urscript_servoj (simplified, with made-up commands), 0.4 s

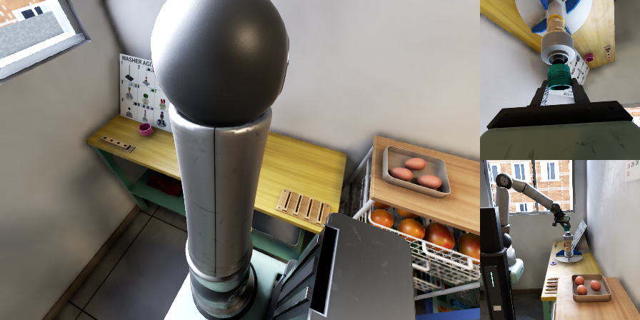R joints 114 5 44 122 55 30 -84, 292 -434 293, 61 -35 -71, 50 86 0, 44. Torso joints 425. Camera -37 80 711, 25 -58 -77, -92 -40 0
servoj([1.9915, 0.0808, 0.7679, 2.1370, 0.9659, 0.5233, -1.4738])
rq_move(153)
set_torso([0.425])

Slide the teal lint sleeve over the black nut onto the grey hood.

servoj([1.9500, 0.1285, 0.7723, 2.1031, 0.9171, 0.4750, -1.4182])
rq_move(165)
